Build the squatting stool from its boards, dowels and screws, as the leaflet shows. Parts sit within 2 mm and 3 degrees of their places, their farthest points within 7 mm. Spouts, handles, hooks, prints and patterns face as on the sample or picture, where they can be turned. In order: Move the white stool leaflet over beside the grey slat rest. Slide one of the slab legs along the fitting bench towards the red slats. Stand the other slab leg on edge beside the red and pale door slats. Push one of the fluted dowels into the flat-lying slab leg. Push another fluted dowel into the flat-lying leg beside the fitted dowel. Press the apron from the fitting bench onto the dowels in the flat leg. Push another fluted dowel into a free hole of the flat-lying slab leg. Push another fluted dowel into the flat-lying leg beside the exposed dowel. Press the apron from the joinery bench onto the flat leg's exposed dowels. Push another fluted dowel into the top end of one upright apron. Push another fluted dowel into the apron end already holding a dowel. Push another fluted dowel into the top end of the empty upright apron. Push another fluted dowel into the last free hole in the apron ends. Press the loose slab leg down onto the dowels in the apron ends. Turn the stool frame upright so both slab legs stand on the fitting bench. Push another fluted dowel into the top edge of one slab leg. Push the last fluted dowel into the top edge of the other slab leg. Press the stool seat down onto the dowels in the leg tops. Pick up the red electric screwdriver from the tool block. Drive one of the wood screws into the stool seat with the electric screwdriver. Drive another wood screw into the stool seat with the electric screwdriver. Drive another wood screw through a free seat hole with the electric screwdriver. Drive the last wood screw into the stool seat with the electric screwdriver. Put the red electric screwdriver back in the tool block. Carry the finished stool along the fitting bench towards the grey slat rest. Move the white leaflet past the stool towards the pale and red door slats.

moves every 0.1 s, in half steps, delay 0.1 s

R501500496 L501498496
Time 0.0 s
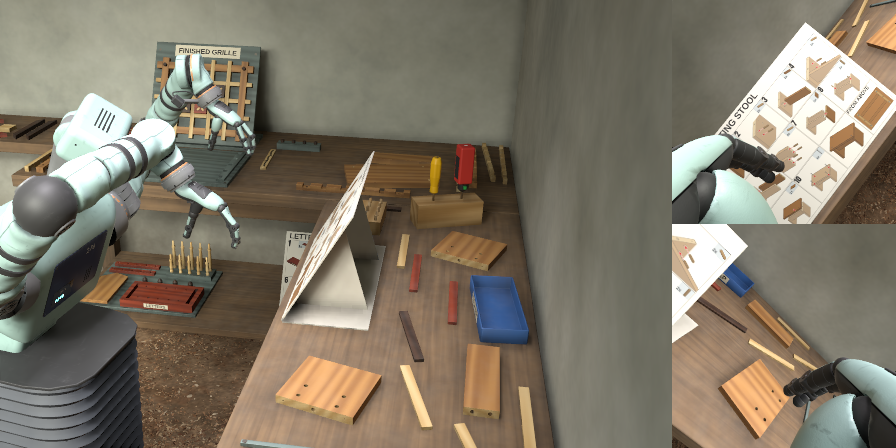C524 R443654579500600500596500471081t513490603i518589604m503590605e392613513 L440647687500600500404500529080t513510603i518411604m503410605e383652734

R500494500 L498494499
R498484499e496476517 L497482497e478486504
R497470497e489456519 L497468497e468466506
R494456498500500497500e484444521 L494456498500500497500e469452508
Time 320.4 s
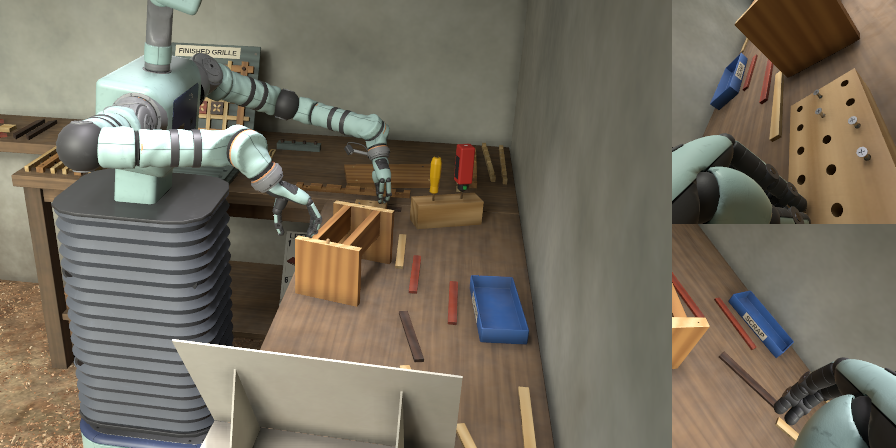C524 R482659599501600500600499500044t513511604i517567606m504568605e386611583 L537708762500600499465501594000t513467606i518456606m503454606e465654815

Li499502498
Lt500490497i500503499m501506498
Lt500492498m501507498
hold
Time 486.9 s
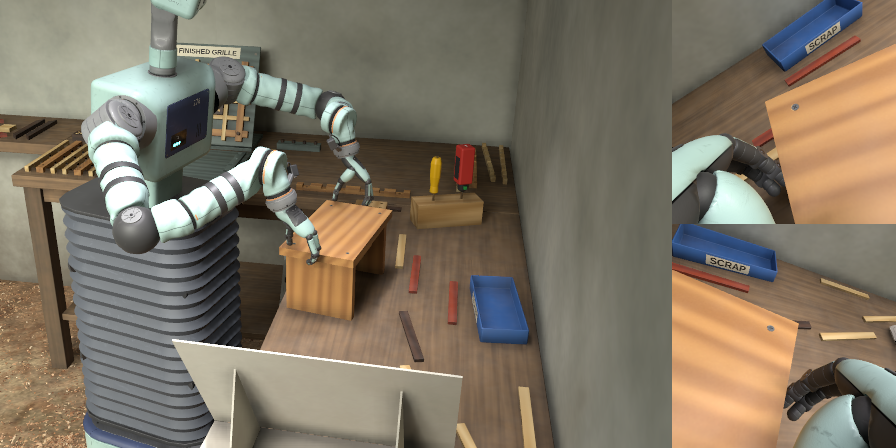C524 R483681622493593535573529438055t513506605i517574605m503573605e406653586 L511681688464591480407464506054t513495605i517429605m503427605e499644773

B503490501
Ri508487500 B502490501
Li507515499 B502490501
Ri508486500 B502490501
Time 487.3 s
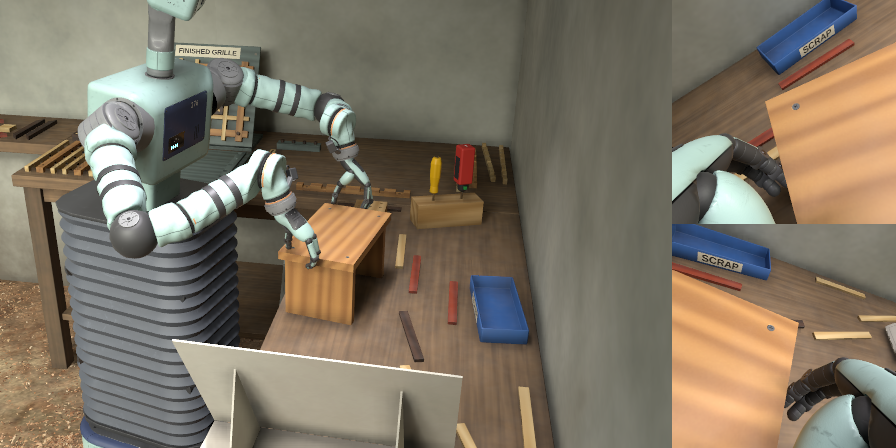C524 R483681617493593535573529438055t513506605i517575605m503573605e405653582 L510681684464591480407464505054t513495605i518430606m503427605e498644768

R500496518 Li508514499 B502490501
Ri508485500 B502491500
Li508513499 B502492500
Ri508484500 B502492501
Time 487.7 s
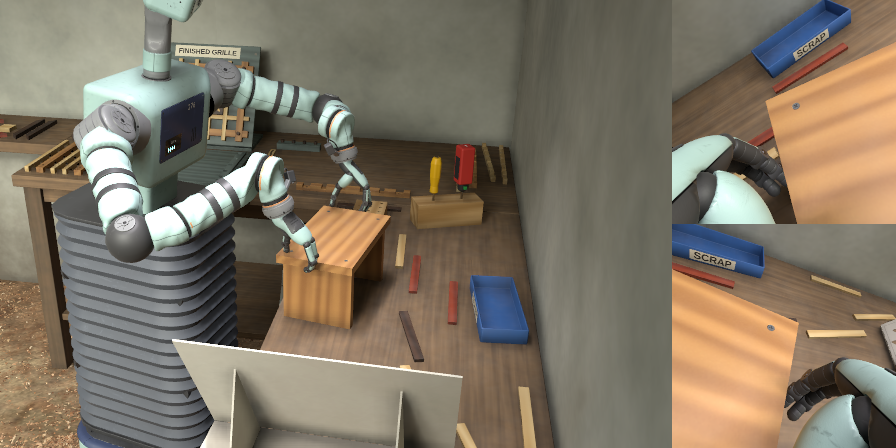C524 R482681613493593535573529438055t513506605i517575605m503573605e405653577 L509681680464591480407464505054t513495605i518429606m503427605e497644764

B502492501
Ri507483499 B502492501
Li508513499 B502493501
B501494501
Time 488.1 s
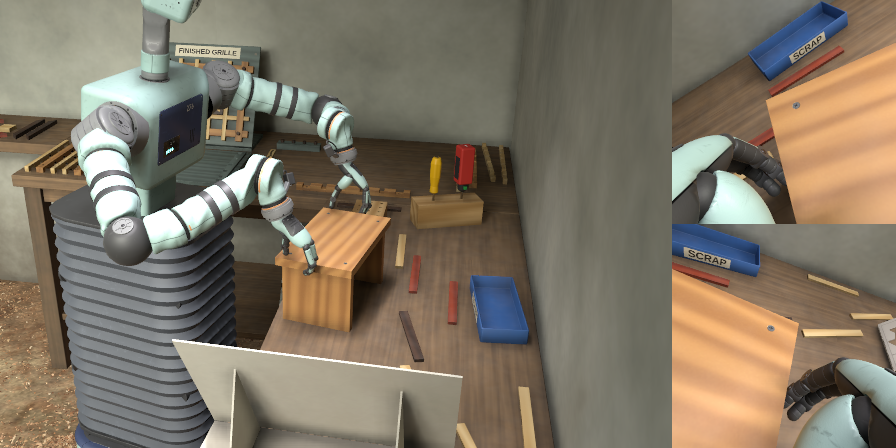C524 R482681610493593535573529438055t513506605i517574605m503573605e405653574 L509681677464591480407464505055t513495605i518428606m503427605e496644761

B501494500
Ri508485499 Li508513499 B501495500
B501496500
B501496500
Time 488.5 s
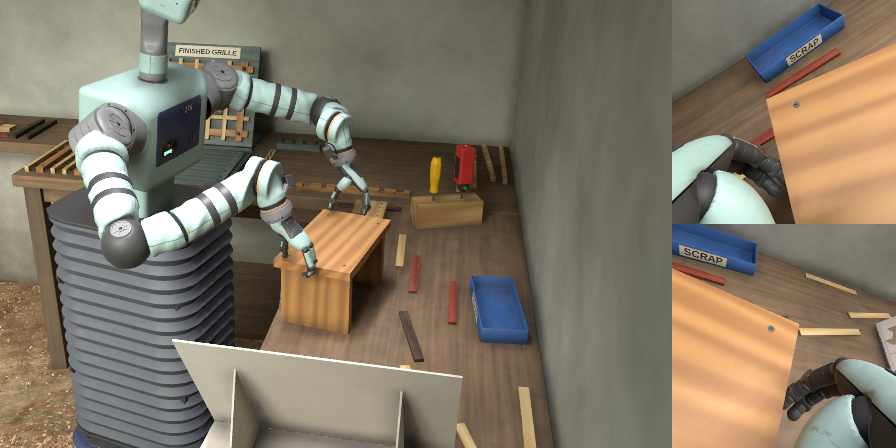C524 R482681608492593535574529439054t513506605i517573605m503573605e404653571 L508681674464591480407464505055t513495605i518426605m503427605e496644759

Li507514499 B501497501
Ri508485499 Li507515499 B500498501
hold
B500499500
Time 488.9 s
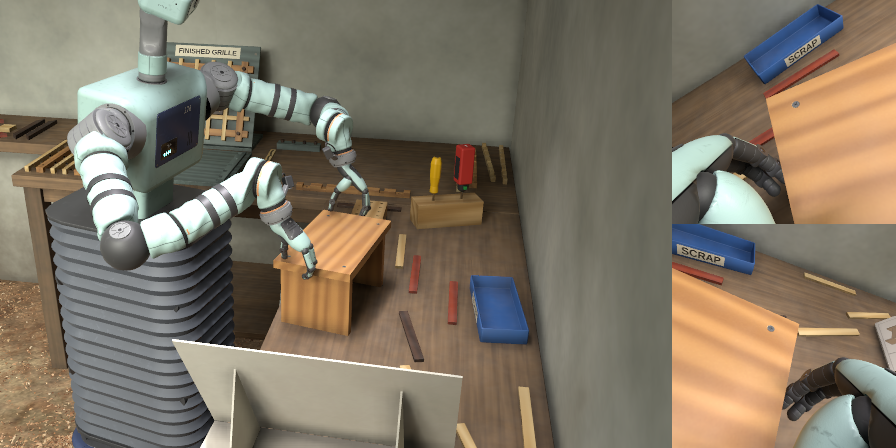C524 R482681606492593535574529439054t513506605i518573605m503573605e404653570 L508681673464591480407464504056t513495605i518426605m503427605e495644757

Ri507485500
Li507516499 B501499500
B501498500
B501497500
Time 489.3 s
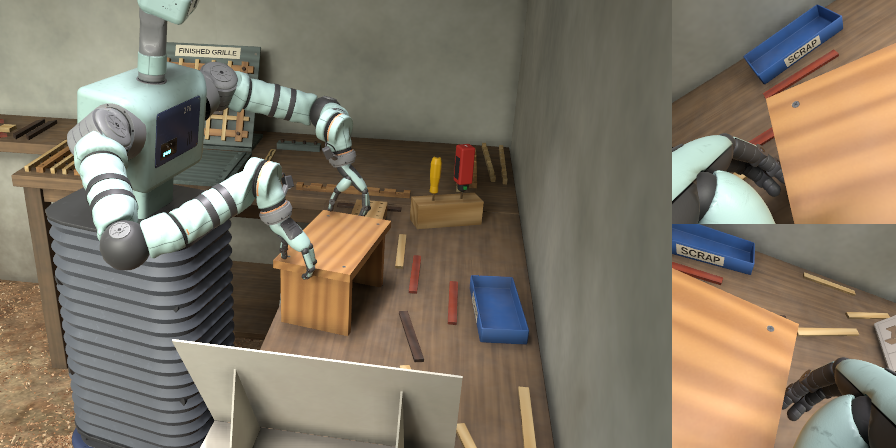C524 R482681606492593535574529439054t513506605i518572606m503573605e404653569 L508681673464591480407464504056t513495605i518426605m503427605e495644757

Li507516499 B501497500
Ri508486499 B501496500
B501494501
Ri508487499 B501494501
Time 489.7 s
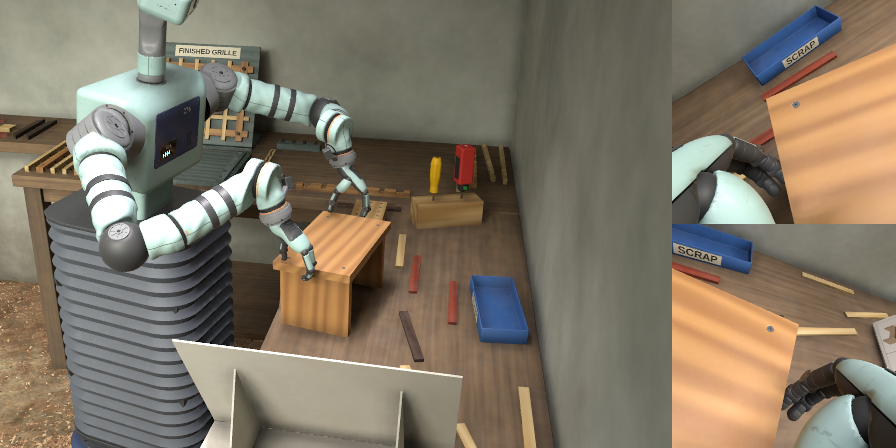C524 R481681604492593535574529439054t513506605i518572606m503573605e404653568 L508681671464591480407464504055t513495605i518426605m503427605e495644755

Li506517500 B501493500
B501493500
B502492501
Ri508487499 B502491501
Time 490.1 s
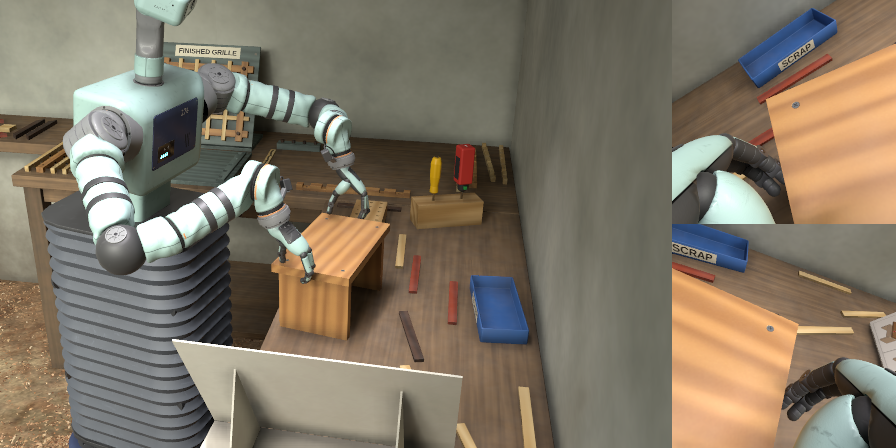C524 R481681601492593535574529439054t513506605i518572606m503573605e404653565 L507681668464591480407464504055t513495605i518427605m503427605e494644753

B502491501
B502491501
Ri508487499 B502490501
B502490501
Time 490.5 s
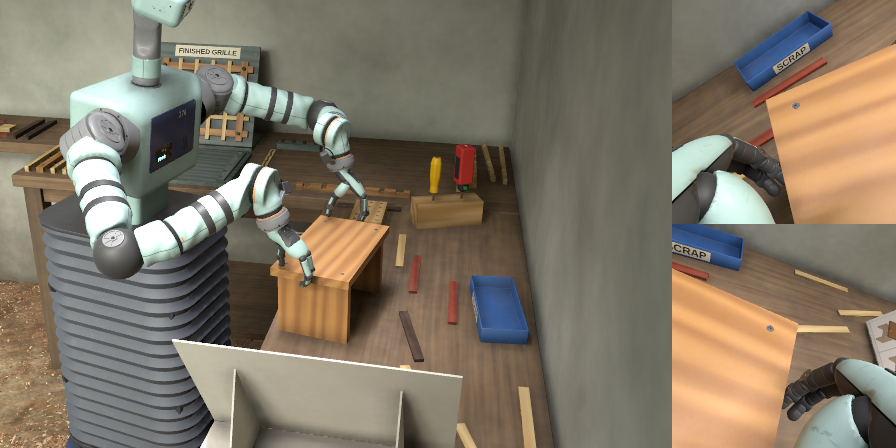C524 R481681598492593535574529439054t513506605i518573605m503573605e403653561 L507681665464591480407464504055t513495605i517427606m503427605e494644749

Ri508487499 Li507516499 B503490501
B503490501
B502490501
B502490501
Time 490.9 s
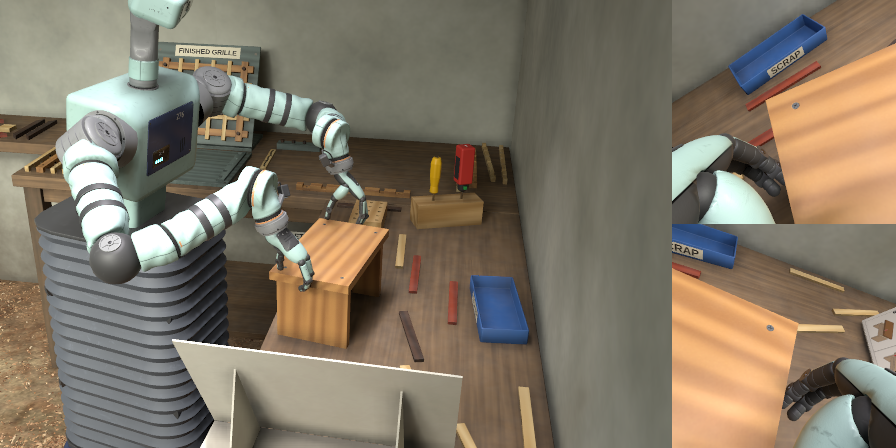C524 R480681593492593535574529439054t513506605i518573605m503573605e403653556 L506681660464591480407464504055t513495605i517427605m503427605e493644745

Ri507487499 B502490501
B502490501
B502490501
B502490501
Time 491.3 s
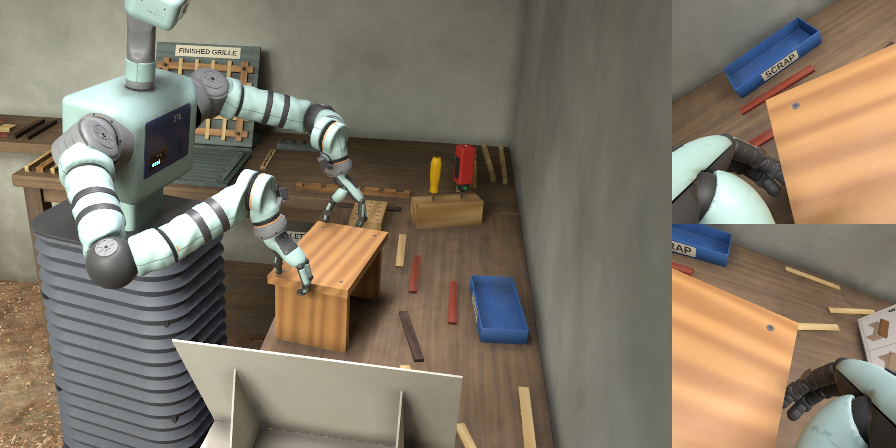C524 R480681589492593535574529440054t513506605i518573605m503573605e403653552 L506681656464591480407464503055t513495605i517427605m503427605e492644741

B502491501
B502492500
Ri507486500 B502492500
B502493501
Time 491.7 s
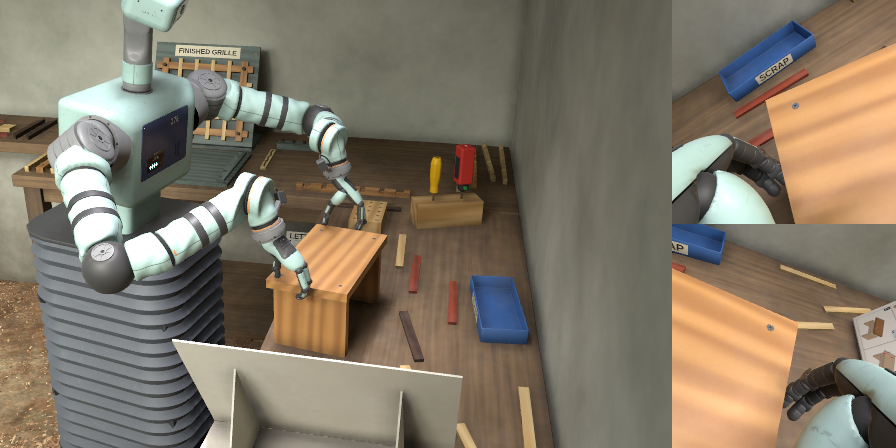C524 R479681585492593535574529440054t513506605i518573605m503573605e402653548 L505681652464591480407464503055t513495605i517427605m503427605e491644737

B502494501
B501494501
Li508515498 B501495500
B501496500
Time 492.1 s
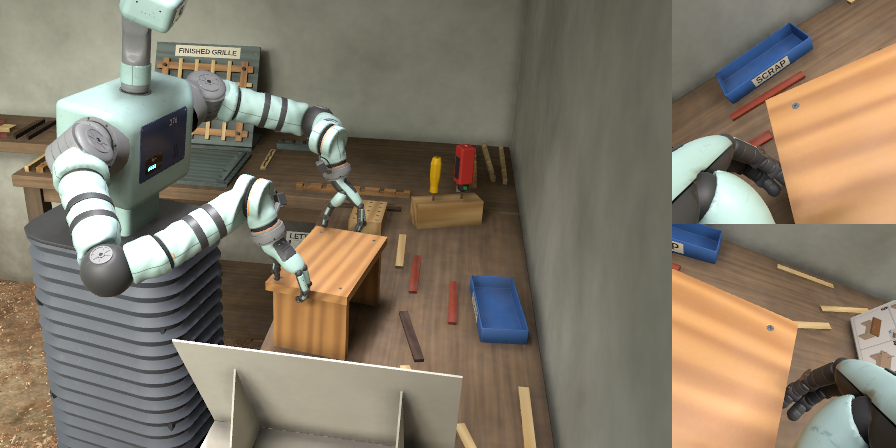C524 R479681583492593535575529440054t513506605i518573605m503573605e402653545 L505681650464591479407464503055t513495605i517427605m503427605e490644734

B501496500
hold
B500498500
hold
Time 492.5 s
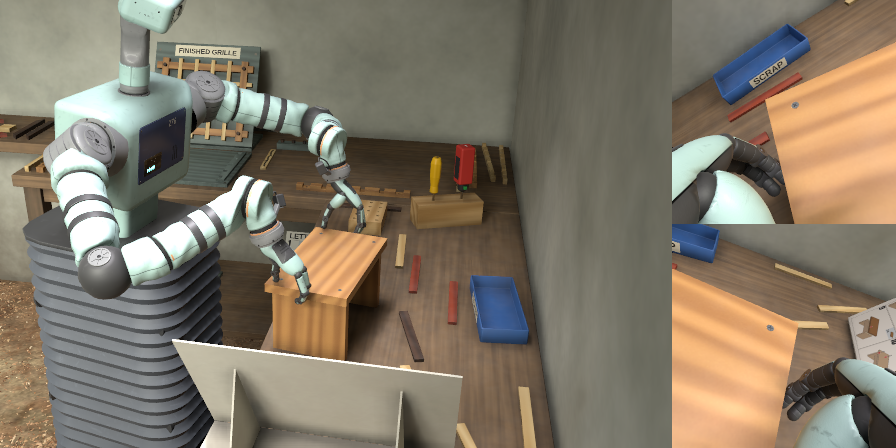C524 R479681581492593535575529440054t513506605i518573605m503573605e402653543 L504681648464591479407464503055t513495605i518427605m503427605e490644732

Ri507485499 Li508516500
B500500500
B501498501
B501497501
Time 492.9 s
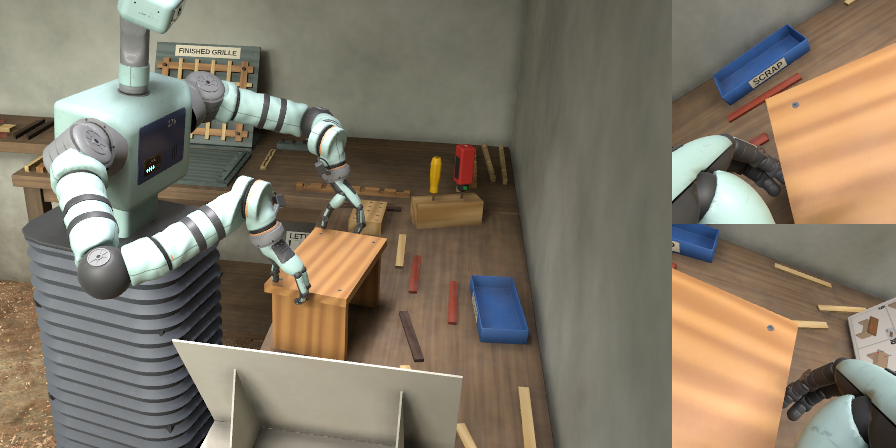C524 R479681581492593535575529440054t513506605i518573605m503573605e402653543 L504681648464591479407464503055t513495605i518427605m503427605e490644732

B501497500
B501496500
B501495501
B501494501
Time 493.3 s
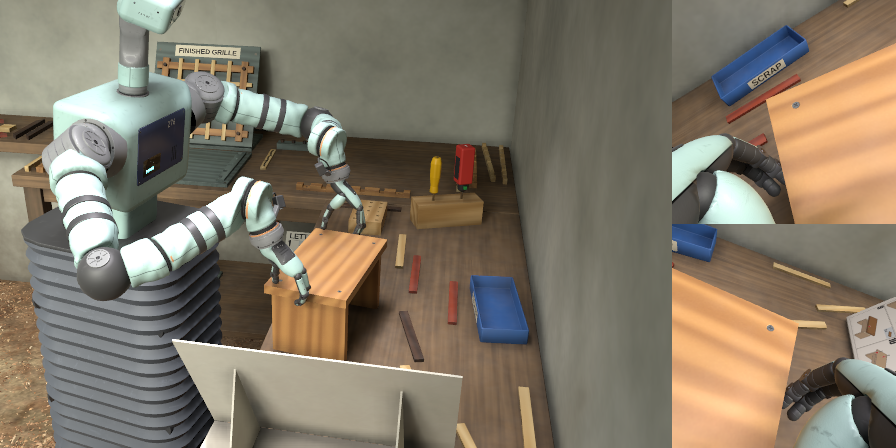C524 R479681579492593535575529440054t513506605i518573605m503573605e402653542 L504681647464591479407464503055t513495605i518427605m503427605e490644731

B501493500
B502493500
B502493501
Ri506486500 Li507517499 B502492501
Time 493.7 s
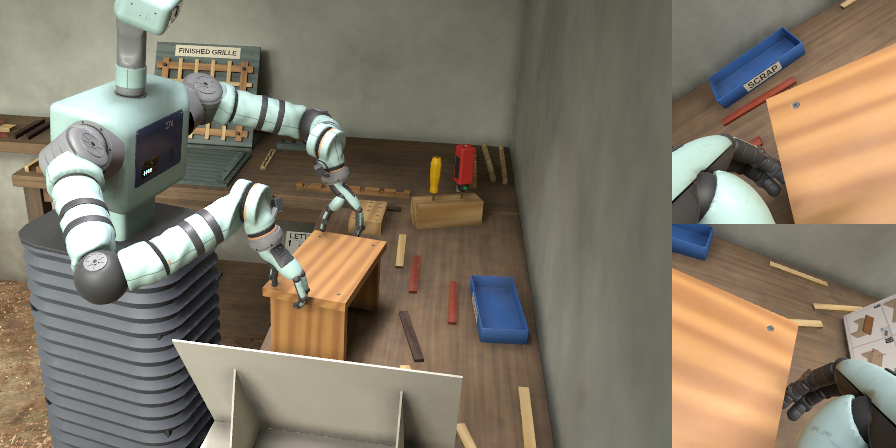C524 R478681576492593535575529440054t513506605i518573605m503573605e402653539 L504681644464591479407464503055t513495605i518427605m503427605e489644728

B502491501
B502491501
B502490501
Ri507486499 B502490501
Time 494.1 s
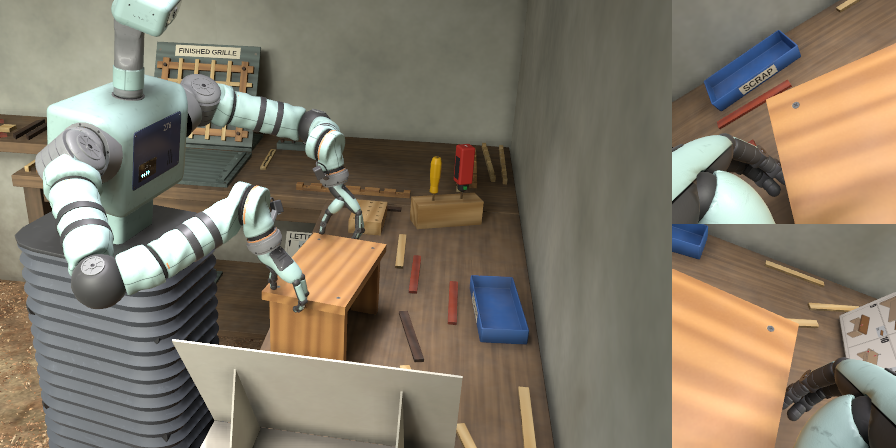C524 R478681573492593535575529440054t513506605i517573606m503573605e402653535 L503681640465591479407464502055t513495605i518427605m503427605e488644724

B502490501
B502490501
B503490501
B503490501
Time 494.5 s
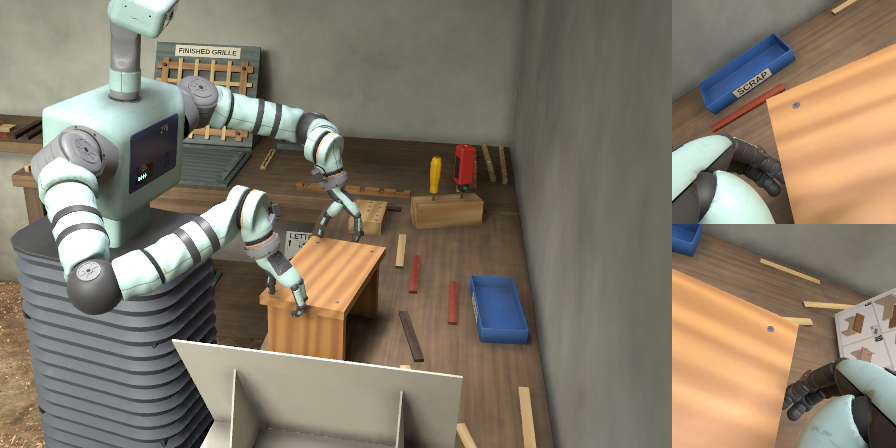C524 R478681568491593535575529441054t513506605i517572605m503573605e401653530 L503681636465591479407464502055t513495605i518427605m503427605e488644720

Ri507487499 B502490501
B502490501
B502490500
B502490500
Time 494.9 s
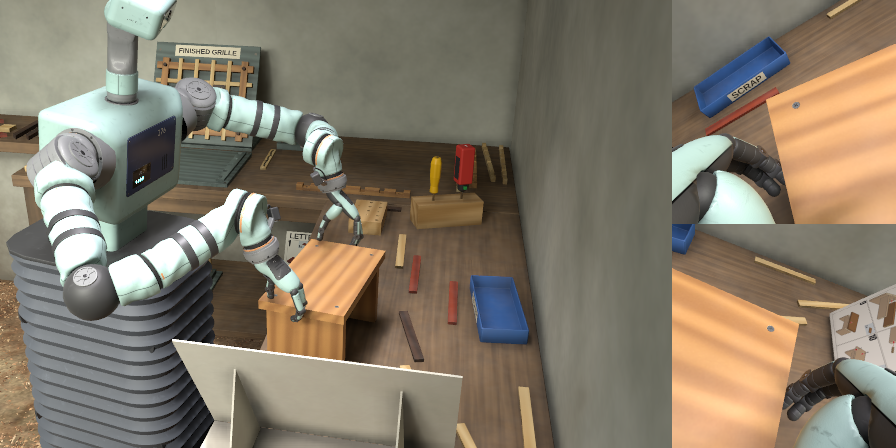C524 R477681564491593534575529441054t513506605i517573605m503573605e401653526 L502681632465591479407464502055t513495605i518427605m503427605e487644716

Li507517498 B502490501
B502491501
B502492501
B502492501
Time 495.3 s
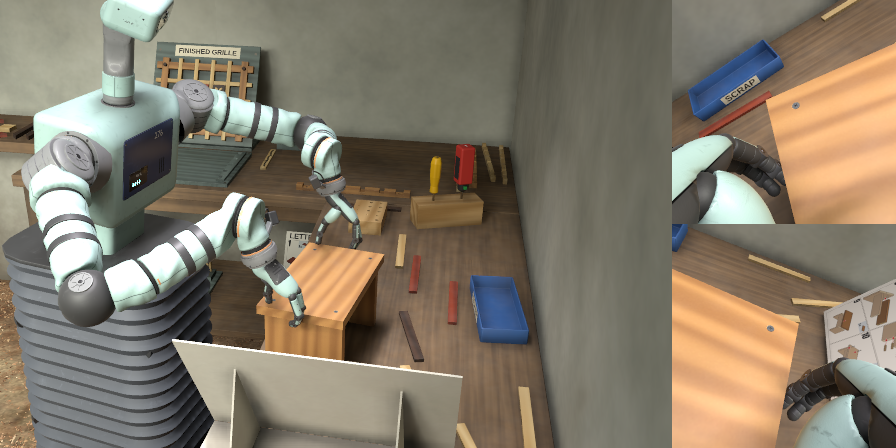C524 R477681560491593535575529441054t513506605i517573605m503573605e401653522 L501681628465591479407464502055t513495605i518428605m503427605e486644712

Li507515499 B502493501
Ri508487500 B501494501
B501494500
Li507514499 B501495500
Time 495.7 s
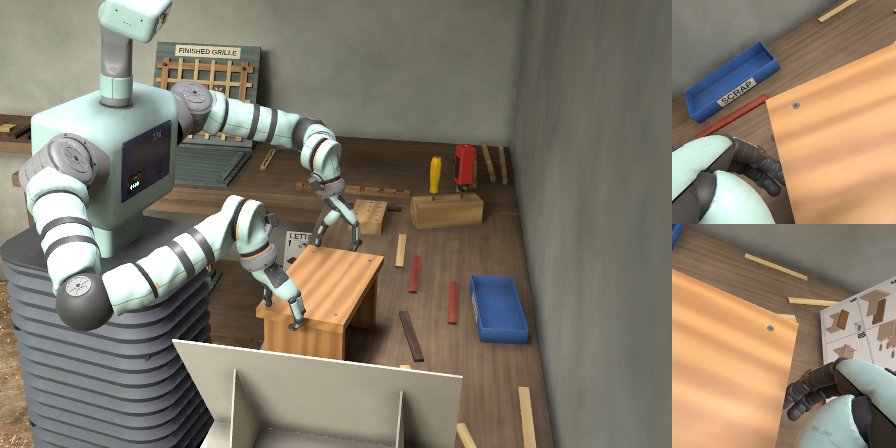C524 R477681557491593534576529441054t513506605i518573605m503573605e401653518 L501681625465591479407464501055t513495605i518428605m503427605e485644709

B501496500
Ri507485499 B501496501
B501497501
B501498500
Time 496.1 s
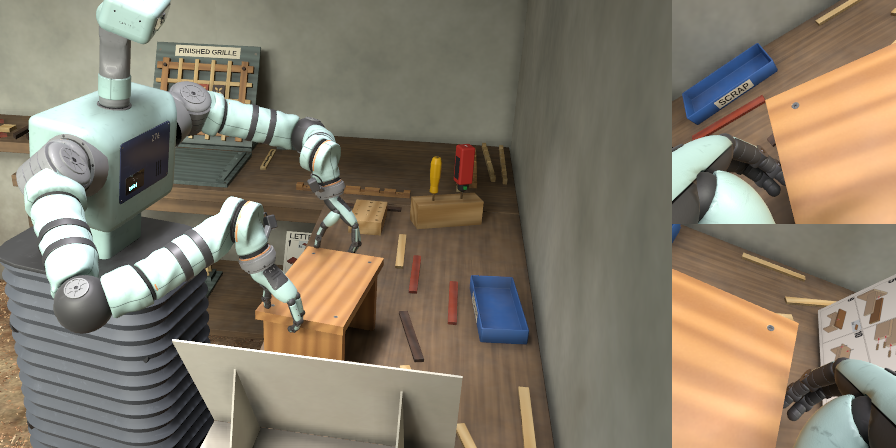C524 R477681556491593534576529441054t513506605i518574605m503573605e400653516 L501681623465591479407464501055t513495605i518428605m503427605e485644707

Li508514500
hold
B500499500
B500498500
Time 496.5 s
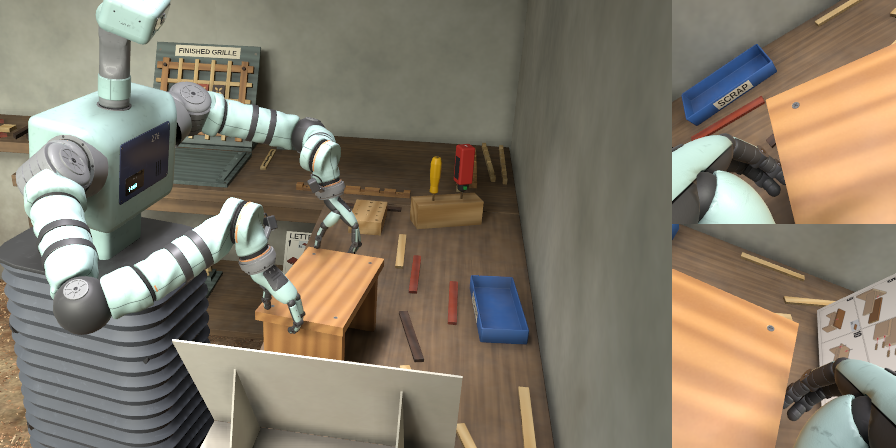C524 R476681555491593534576529441054t513506605i518573605m503573605e400653516 L501681623465591479407464501055t513495605i518427605m503427605e485644706

B500497500
B501496501
B501495501
B501495500
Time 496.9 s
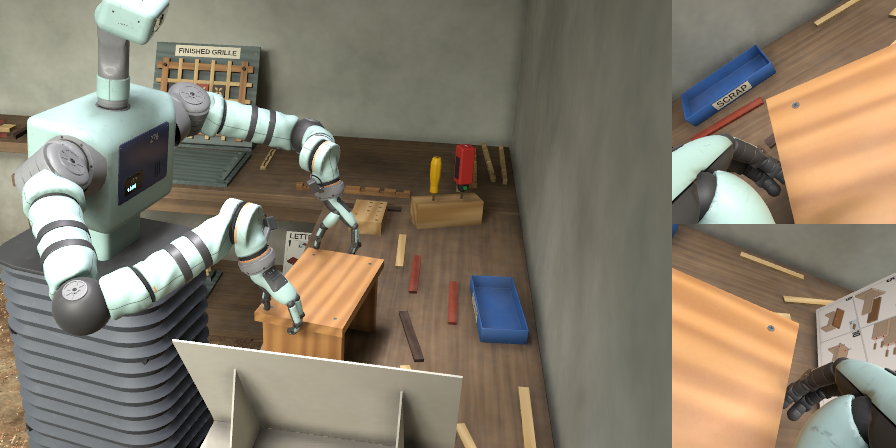C524 R476681554491593534576529441054t513506605i518573605m503573605e400653515 L501681622465591479407464501055t513495605i518427606m503427605e485644705

Ri508485500 B501494500
Li507516499 B502493501
B502492501
B502491501
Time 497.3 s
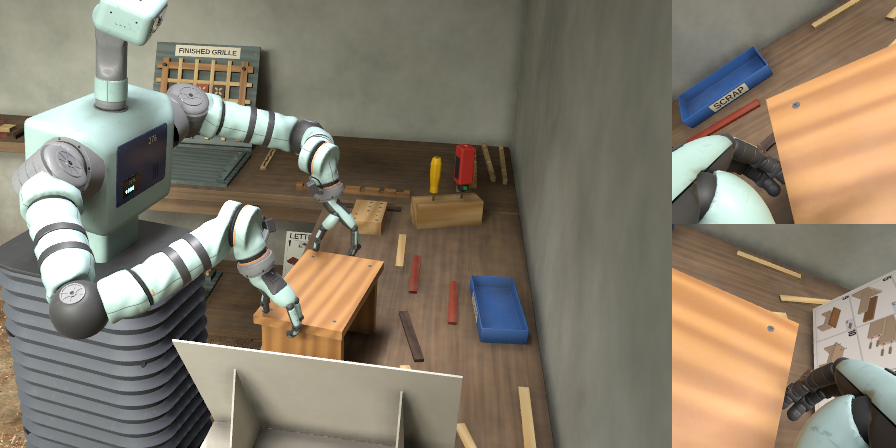C524 R476681551491593534576529442054t513506605i518573606m503573605e400653512 L500681619465591479407464501055t513495605i518427606m503427605e484644703

B502491501
Ri507486499 B502491501
B502490501
B502490501
